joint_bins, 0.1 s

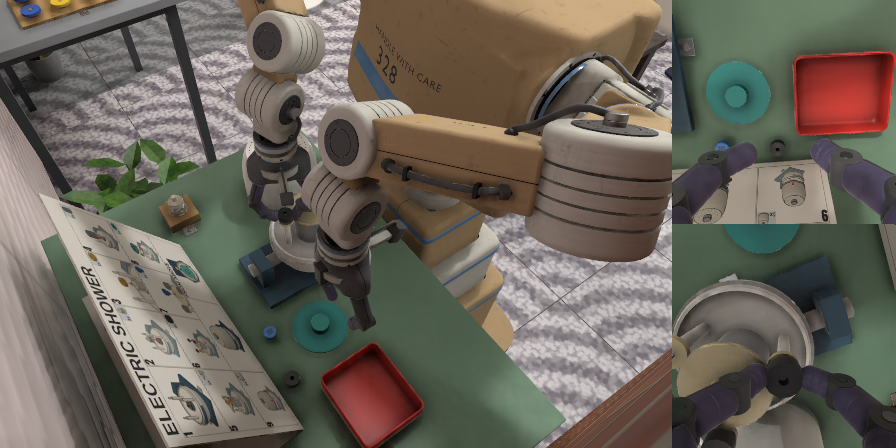R joints 127 -13 -119 92 -51 33 -139, 343 -3 158, 0 0 -100, 92 -40 0, 18, tips 0 -18 146, 0 17 146. L joints 126 24 -116 111 -68 25 84, 370 202 186, 0 0 -100, 0 100 0, 34, tips 0 26 146, 0 -25 146. Torso joints 462. Base. Camera 565 477 831, -33 -49 -80, -83 56 0

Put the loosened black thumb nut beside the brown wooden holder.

128 129 129 128 126 128 127 6 128 128 128 128 128 128 128 128 128 128 128 128 128 70 128 128 128 128 128 128 128 128 128 128
